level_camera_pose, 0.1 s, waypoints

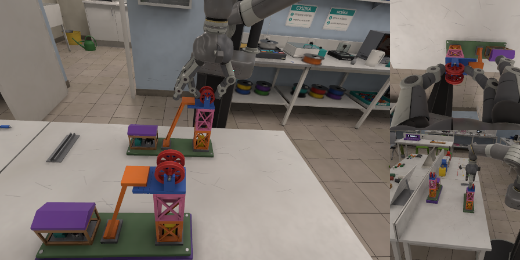R 62 263 569, 1 100 1, -100 1 -3, 43, tips 0 -34 176, 30 98 175, 0 32 178, -30 98 175. Camera 521, 5 59 81, 100 -8 0
R515566392501600501400501497043t500500500i500500500m500500500r500500500

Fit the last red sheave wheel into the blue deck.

R515566392500600501400500497028t500501500i500499501m500498500r500499500
